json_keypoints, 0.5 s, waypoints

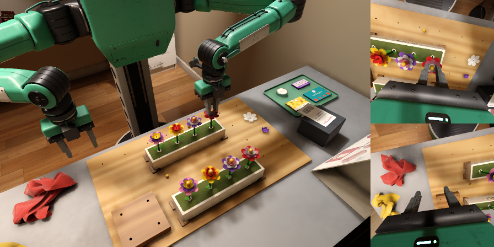R 477 -324 204, -1 0 -100, 0 100 0, 60. L 486 109 153, 2 0 -100, 0 100 0, 20. Base. Camera 1005 -261 709, -64 32 -70, 49 87 -5
{"right": {"points": [478.2, -324.7, 324.2, 477.6, -364.4, 204.0, 477.4, -284.1, 204.4]}, "left": {"points": [483.6, 108.6, 273.2, 486.2, 128.4, 153.2, 486.0, 88.9, 153.2]}, "base": [0.0, 0.0, 0.000]}

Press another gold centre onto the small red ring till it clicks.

{"right": {"points": [478.2, -324.7, 324.1, 477.6, -364.7, 203.9, 477.3, -283.9, 204.3]}, "left": {"points": [463.1, 96.9, 287.8, 463.1, 116.9, 167.8, 462.9, 77.4, 167.7]}, "base": [-0.2, 0.1, 0.000]}
